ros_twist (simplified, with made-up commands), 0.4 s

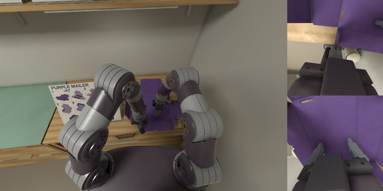R 451 -94 16, -1 13 -99, 100 4 0, 80. L 306 27 61, -1 1 -100, 3 -100 -1, 2. Base. Head 0 52. Camera 14 0 759, 62 0 -79, 0 -100 0

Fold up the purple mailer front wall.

right_twist: {linear: {x: 0.000, y: 0.000, z: 0.000}, angular: {x: 0.00, y: 0.00, z: 0.00}}
right_gripper: {position: 0.080}
left_twist: {linear: {x: 0.010, y: -0.001, z: 0.009}, angular: {x: 0.00, y: 0.00, z: 0.00}}
left_gripper: {position: 0.000}
cmd_vel: {linear: {x: 0.000, y: 0.000}, angular: {z: 0.000}}
head: {pan: 0.00, tilt: 0.00}
